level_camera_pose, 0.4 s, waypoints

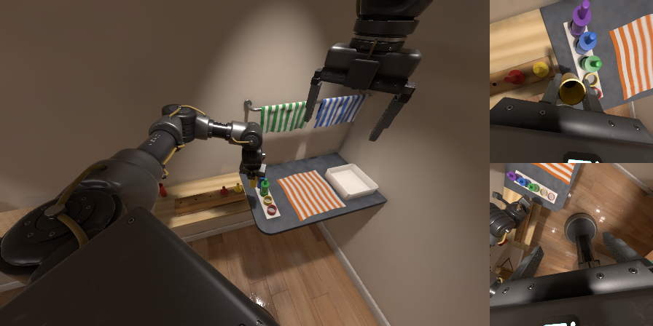R 183 162 281, 0 100 0, 82 0 -57, 110. L 44 593 520, 8 95 30, 97 0 -25, 36. Base. Head 35 44. Camera 780, 0 69 72, 100 0 0
R546541320500600500582500443110 L511648380508595530597500475036 B500500500 E500500

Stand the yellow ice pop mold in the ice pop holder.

L529656375509595530596500471033
